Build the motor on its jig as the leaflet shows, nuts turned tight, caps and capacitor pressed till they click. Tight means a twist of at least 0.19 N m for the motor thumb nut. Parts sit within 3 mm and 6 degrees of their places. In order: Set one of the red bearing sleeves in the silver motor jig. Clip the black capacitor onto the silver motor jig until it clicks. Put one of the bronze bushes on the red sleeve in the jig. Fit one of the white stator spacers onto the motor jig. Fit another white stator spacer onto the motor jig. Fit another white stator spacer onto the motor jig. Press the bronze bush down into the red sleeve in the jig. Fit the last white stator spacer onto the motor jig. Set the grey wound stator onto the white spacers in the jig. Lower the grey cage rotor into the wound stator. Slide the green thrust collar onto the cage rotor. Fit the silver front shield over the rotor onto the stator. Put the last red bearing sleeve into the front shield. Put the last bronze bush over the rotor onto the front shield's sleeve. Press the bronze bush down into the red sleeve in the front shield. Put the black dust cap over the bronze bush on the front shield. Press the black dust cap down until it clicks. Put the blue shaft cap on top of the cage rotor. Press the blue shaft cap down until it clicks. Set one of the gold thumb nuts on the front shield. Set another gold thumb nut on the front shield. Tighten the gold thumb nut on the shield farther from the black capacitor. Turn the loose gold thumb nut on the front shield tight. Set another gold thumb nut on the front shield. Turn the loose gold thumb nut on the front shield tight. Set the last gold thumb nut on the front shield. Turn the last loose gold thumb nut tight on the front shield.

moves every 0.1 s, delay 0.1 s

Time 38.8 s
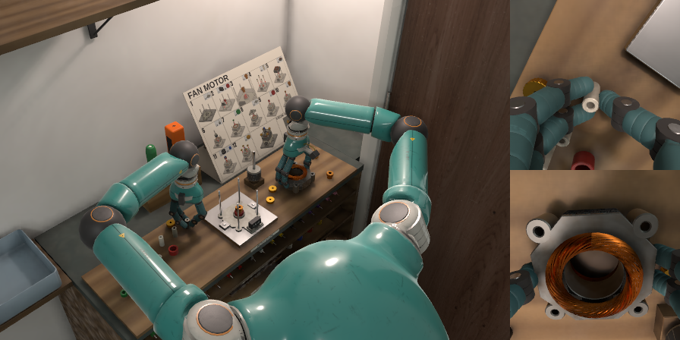C540 R526750545500600501428501431085t500448646i512551647m488550647e595694518 L449752498495600502597505476001t500510645i512491647m488493646e419689430

L501485501
L503469502500499500500
L510458506500497500500
L519457511500496500500
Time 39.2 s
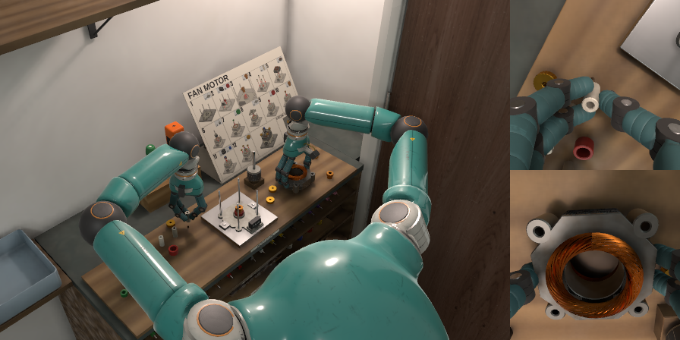C540 R526750545500600500428501431085t500448646i512551647m488550647e595694518 L450743498495600502597506477001t500510645i512491647m488493646e419686431

L529459516500494500500
L535465519499493500500
L540472523499492500500
L542477524500491500500
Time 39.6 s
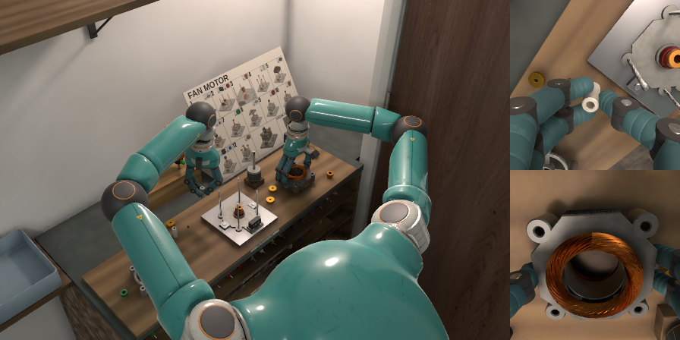C540 R526750545500600500428501431085t500448646i512551647m488550647e595694518 L465725507495600500599505487001t500510645i512491647m488493646e435677441

L542482524500491500500
L540487522500491500500
L532493518501493501500
L522498513501495501500
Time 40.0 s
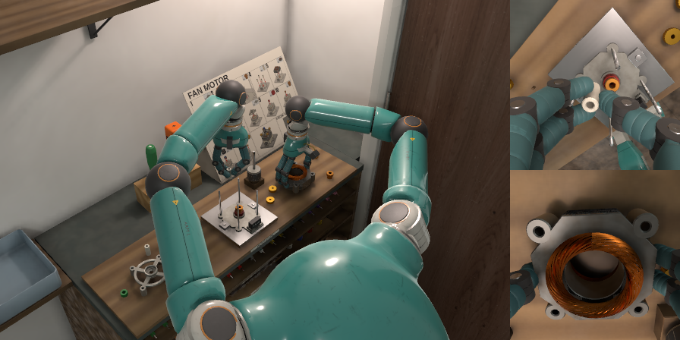C540 R526750545500600500428501431085t500448645i512551647m488551647e595694518 L482719516495600500600505500001t500510645i512491647m488493646e455674449

L511500507
L503501502
hold
hold
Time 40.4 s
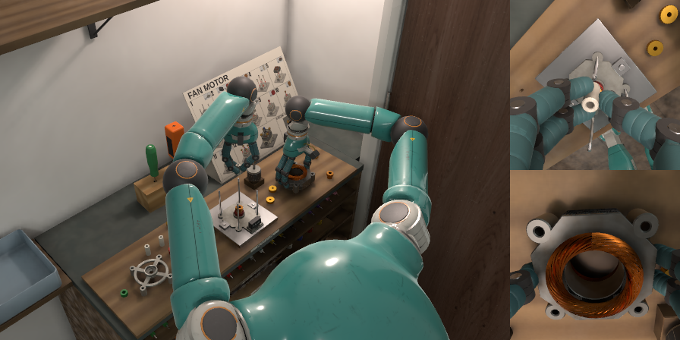C540 R526750545500600500428501431085t500448645i512551647m488551647e595694518 L485719518494600500600506502001t500510645i512491647m488493646e460675450

L500507501501500501500
L500513501502500501500
L500513501502500501500
L500509500
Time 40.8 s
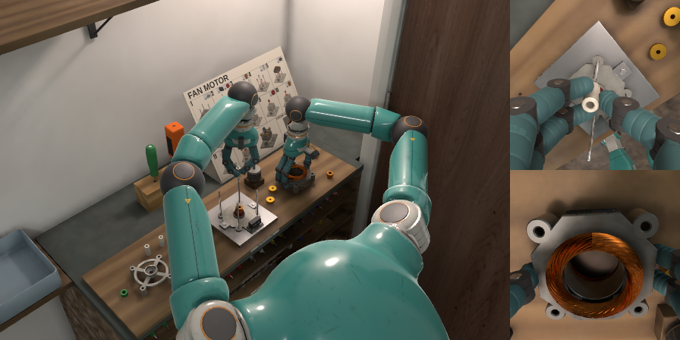C540 R526750545500600500428501431085t500448645i512551647m488551647e595694518 L485723518493600502600507502001t500510645i512491647m488493646e458676450

L500505500
hold
hold
hold
L500513500
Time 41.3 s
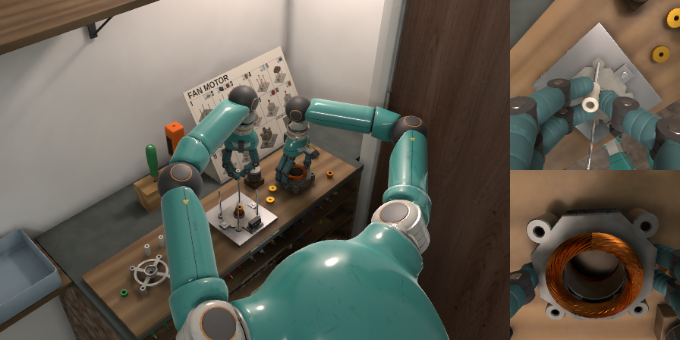C540 R526750545500600500428501431085t500448645i512551647m488551647e595694518 L485725518493600502600507502001t500510645i512491647m488493646e457677450

L500527500
L500533500
L501532500
L501532500
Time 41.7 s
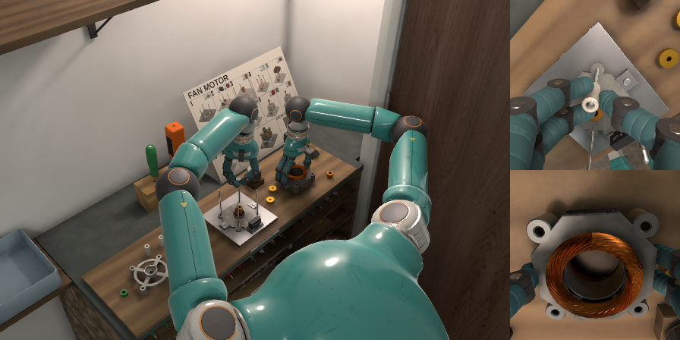C540 R526750545500600500428501431085t500448645i512551647m488551647e595694518 L485735518493600502600507502001t500510645i512491647m488493646e454683451

L501530500t500494498
L500521500t500497498i500504498m500501499
L500510500t500502500i500498499m500495500
L500503500t500506501i500494500m500492501
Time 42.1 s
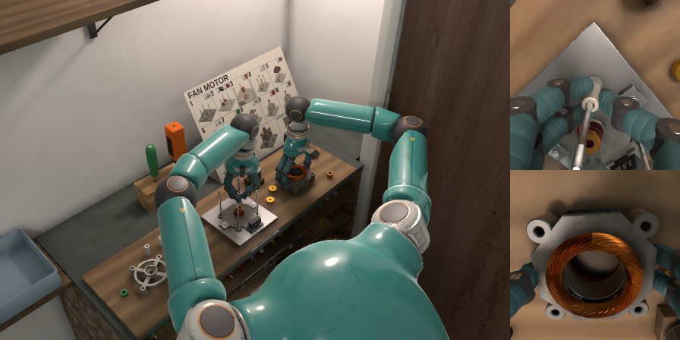C540 R526750545500600500428501431085t500448645i512551647m488551647e595694518 L485746518493600502600507502002t500511645i512490647m488493646e453688451

Lt500506501i500494500m500492501
Li500495500m500493500
L500500500i500498500m500497500
hold
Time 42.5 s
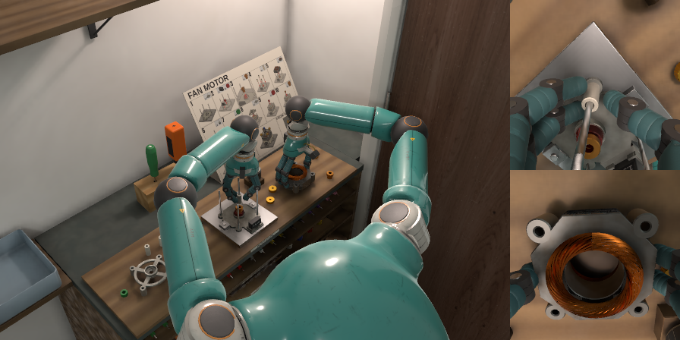C540 R526750545500600500428501431085t500448645i512551647m488551647e595694518 L485746518493600502600507502015t500516646i512485646m488485646e453688451

L500496500
L500490500
L500478501
L500469500
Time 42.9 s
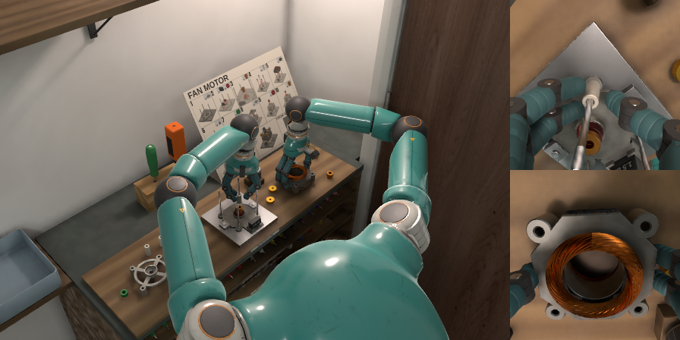C540 R526750545500600500428501431085t500448645i512551647m488551647e595694518 L485744518493600502600507502016t500517646i512484646m488484647e453687451

L499460500
L497458499t500502500i500498500m500498500
L490462494499501500500
L480472487499503500500
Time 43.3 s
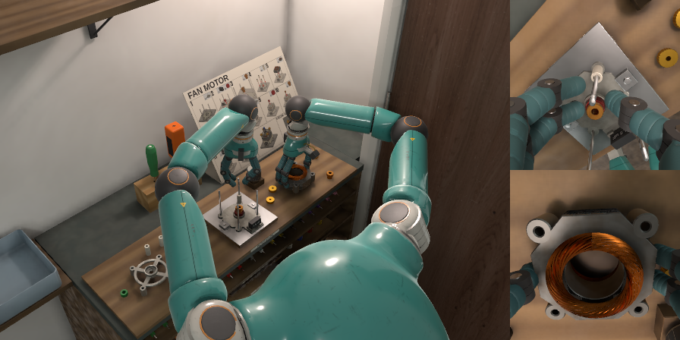C540 R526750545500600500428501431085t500448645i512551647m488551647e595694518 L484729518493600502600507502016t500517646i512484646m488484647e455679450

L468485480499504500500
L458497474499505500500e452493476
L454508471499505499500
L455515471499505499500
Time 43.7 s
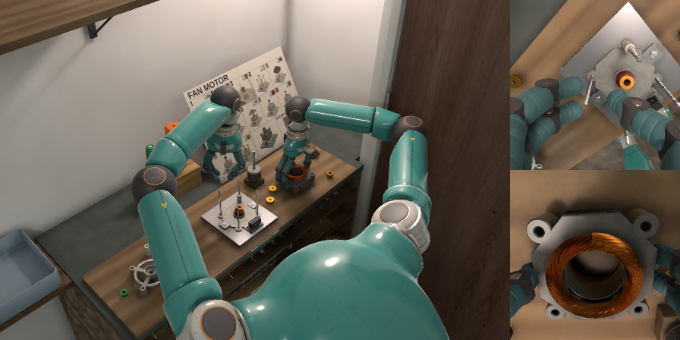C540 R526750545500600500428501431085t500448645i512551647m488551647e595694518 L469722508493600502600507495020t500519646i512482646m488482647e436674440

L457521472499505499500
L458524473499505500500
L461527475499504500500
L466529478499504499500
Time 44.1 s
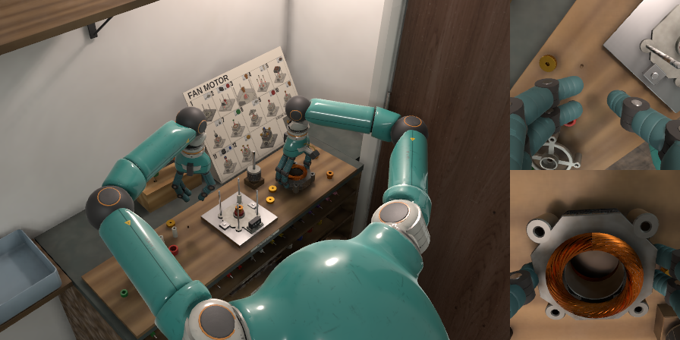C540 R526750545500600500428501431085t500448645i512551647m488551647e595694518 L453729498494600501599506489020t500519646i512482647m488482647e422678431

L475526484
L485521491500502500500
L494512496
hold
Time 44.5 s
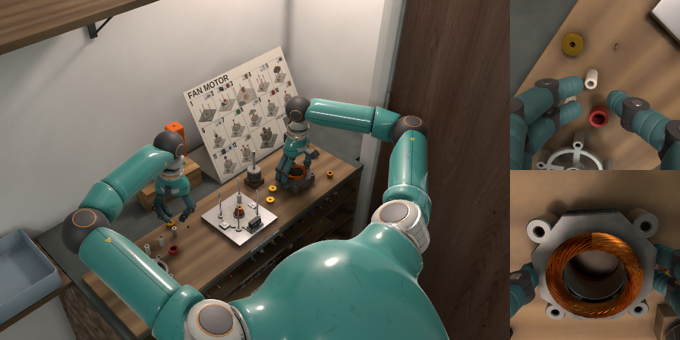C540 R526750545500600500428501431085t500448645i512551647m488551647e595694518 L442741490495600501599505484020t500519646i512482647m488482647e413684422

hold
hold
L500507501
L500515500499500500500
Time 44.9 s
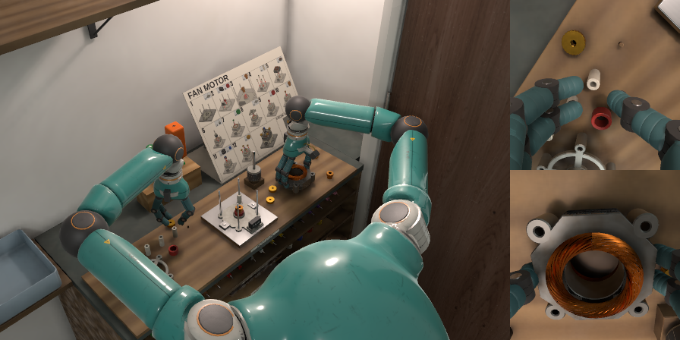C540 R526750545500600500428501431085t500448645i512551647m488551647e595694518 L442742490495600501599505484020t500519646i512482647m488482647e413685422

L500521499
L500521500t500495500i500504500m500504500
L500515500t500494500i500505500m500505500
L500508500t500494500m500505500
